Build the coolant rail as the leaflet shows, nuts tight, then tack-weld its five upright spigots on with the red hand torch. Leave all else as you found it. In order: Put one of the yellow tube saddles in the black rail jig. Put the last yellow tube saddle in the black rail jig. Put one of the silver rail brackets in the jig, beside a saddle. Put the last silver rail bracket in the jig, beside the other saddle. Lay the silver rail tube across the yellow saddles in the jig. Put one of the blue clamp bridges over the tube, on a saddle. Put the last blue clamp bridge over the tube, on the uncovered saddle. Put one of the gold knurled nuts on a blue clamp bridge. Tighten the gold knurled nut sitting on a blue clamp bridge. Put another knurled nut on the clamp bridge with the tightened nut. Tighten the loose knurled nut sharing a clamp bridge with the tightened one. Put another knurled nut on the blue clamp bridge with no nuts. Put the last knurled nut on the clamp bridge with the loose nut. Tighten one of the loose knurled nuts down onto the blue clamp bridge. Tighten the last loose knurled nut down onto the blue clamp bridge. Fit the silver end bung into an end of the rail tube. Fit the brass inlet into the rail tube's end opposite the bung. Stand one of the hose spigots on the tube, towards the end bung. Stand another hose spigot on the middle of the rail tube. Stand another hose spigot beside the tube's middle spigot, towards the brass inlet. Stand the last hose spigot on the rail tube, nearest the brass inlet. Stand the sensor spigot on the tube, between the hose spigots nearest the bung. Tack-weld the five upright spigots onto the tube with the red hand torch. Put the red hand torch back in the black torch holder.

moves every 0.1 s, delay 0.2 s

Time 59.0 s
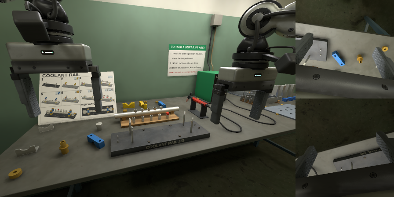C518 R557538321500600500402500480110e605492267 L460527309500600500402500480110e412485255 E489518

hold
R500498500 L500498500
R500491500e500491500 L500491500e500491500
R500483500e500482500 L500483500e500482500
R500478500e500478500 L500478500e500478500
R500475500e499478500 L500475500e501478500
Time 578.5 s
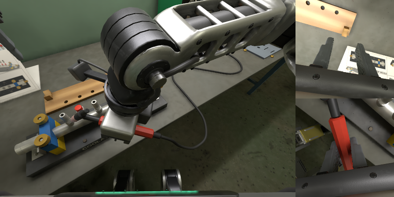C553 R488571282474596506522500597021e569520305 L423545317494599508415500448041e378517266 E503553

E565498
hold
hold
hold
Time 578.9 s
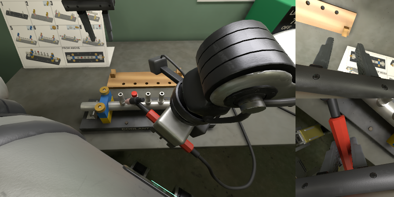C552 R512571283480596517564500577021e595520266 L470545343499599510400500492041e406517317 E530552

hold
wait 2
R499502502
R498504504
R498504504
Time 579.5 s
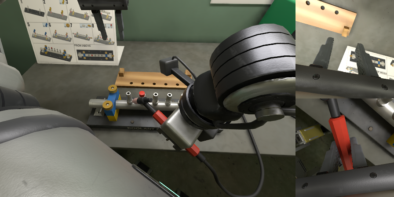C552 R514571282481596518567500574021e596520262 L475545344499599510400500497041e410517322 E533552

R498503503
R498503503
R498502502
hold
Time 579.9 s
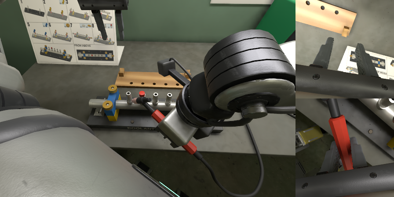C552 R513573284481596518567500574021e595521263 L475545344499599510400500497041e410517322 E533552

hold
R500498499
R502497498
R502497499
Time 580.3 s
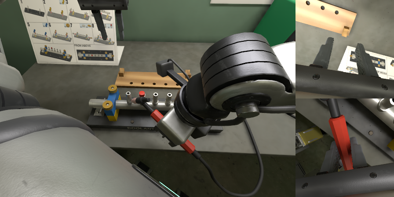C552 R513574284481596518567500574021e595522263 L475545344499599510400500497041e410517322 E533552

hold
R500499500
hold
hold
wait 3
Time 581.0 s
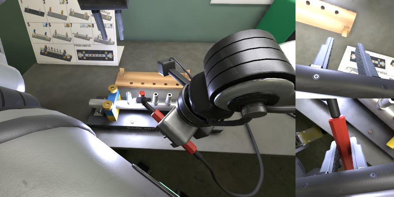C552 R513573284481596518567500574021e595521263 L475545344499599510400500497041e410517322 E533552

hold
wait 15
R501499499
R504495497
R509491494
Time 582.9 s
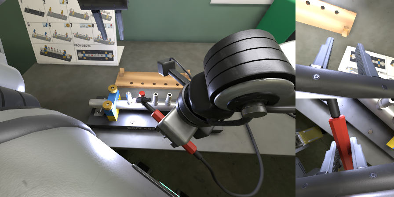C552 R513573284481596518567500574021e595521263 L475545344499599510400500497041e410517322 E533552

R517493495
R523498498
R522500499
R516501499
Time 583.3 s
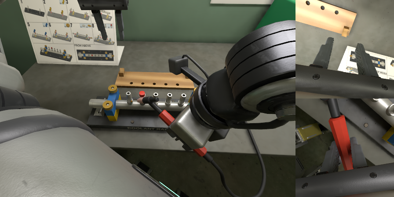C552 R519571282480596518567500574021e599520259 L475545344499599510400500497041e410517322 E533552

R509500500
hold
hold
hold
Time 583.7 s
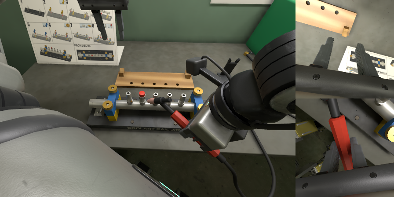C552 R525571282480596518567500574021e605522253 L475545344499599510400500497041e410517322 E533552

R497503502
R496505504500499500500
R496505504
R497504503
R497503503
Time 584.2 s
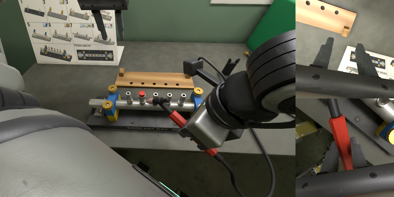C552 R524572283480596518567500574021e604522254 L475545344499599510400500497041e410517322 E533552

R497502502
R498501501
R499500500
R500498499
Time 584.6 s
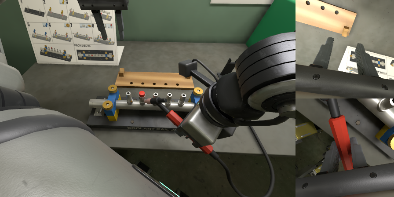C552 R523574284481597518567500575021e603523256 L475545344499599510400500497041e410517322 E533552

R501497498
R502497499
hold
hold
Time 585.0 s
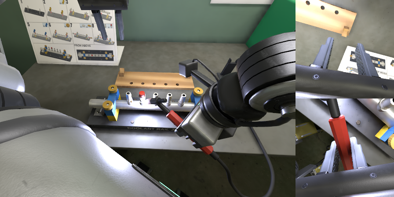C552 R523573283480596518567500575021e603523255 L475545344499599510400500497041e410517322 E533552

hold
hold
hold
hold
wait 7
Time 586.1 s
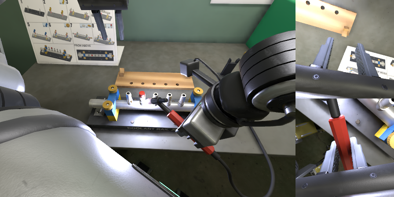C552 R523573283480596518567500575021e604523255 L475545344499599510400500497041e410517322 E533552

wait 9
R501499499
R504495496
R509491494
R517493495
R523498498499500500500
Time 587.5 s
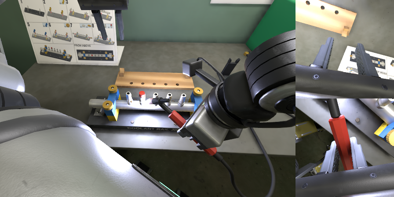C552 R524572282480596518567500575021e604523254 L475545344499599510400500497041e410517322 E533552

R522500500
R516500500
R508500500
R503500500
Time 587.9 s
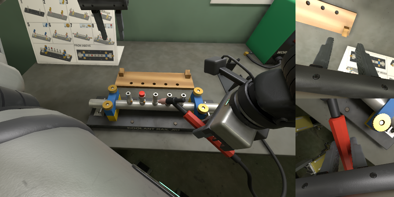C552 R533571282480597517567501575021e610523247 L475545344499599510400500497041e410517322 E533552

hold
hold
R497503502
R495506503
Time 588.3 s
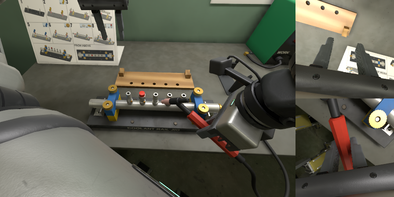C552 R535571282480597517567500575021e612523244 L475545344499599510400500497041e410517322 E533552

R496505503
R497503503
R497503503
R497503502
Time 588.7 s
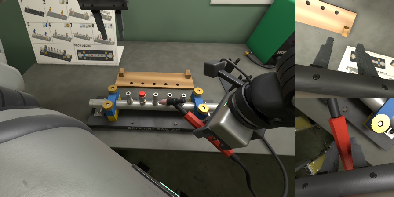C552 R533573283480597517567501575021e611524246 L475545344499599510400500497041e410517322 E533552

R499501501
hold
R501499500
R502497499
hold
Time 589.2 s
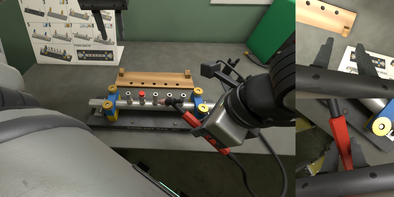C552 R533574283480597517567500575021e610525247 L475545344499599510400500497041e410517322 E533552

hold
R500499499
hold
hold
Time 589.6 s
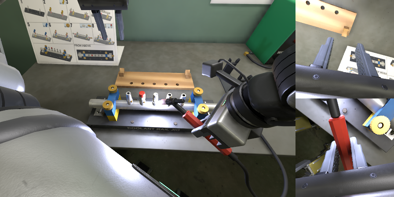C552 R533573283480597517567500575021e611525247 L475545344499599510400500497041e410517322 E533552

hold
hold
hold
hold
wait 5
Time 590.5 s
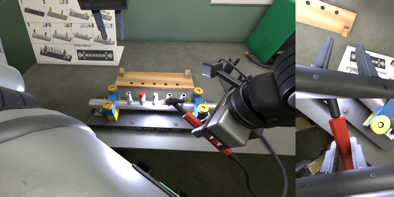C552 R533573283481597517567500575021e611525247 L475545344499599510400500497041e410517322 E533552

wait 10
R501499500
R504495497
R509491494
R517493495
R523497497
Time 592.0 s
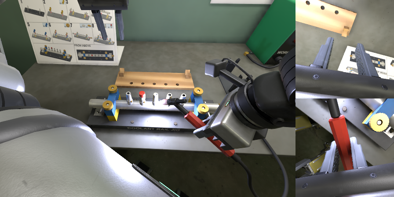C552 R534572282480597517567500575021e611524246 L475545344499599510400500497041e410517322 E533552

R522500499e511501479
R516501500e508498484
R509500500500501500500e504499491
hold
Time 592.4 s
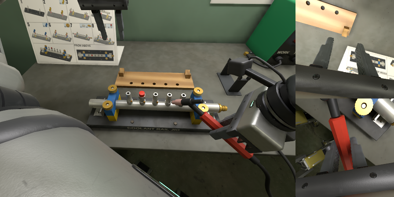C552 R543571281480597517567501575021e616524237 L475545344499599510400500497041e410517322 E533552

hold
hold
R498503502
R496505504
R495505504
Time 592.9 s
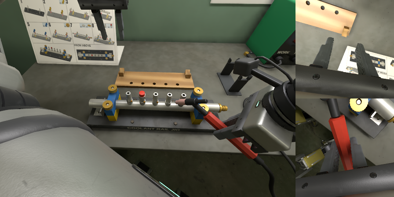C552 R545571281480597517567501574021e617524235 L475545344499599510400500497041e410517322 E533552

R496504503
R497503503
R498502502
R499501501
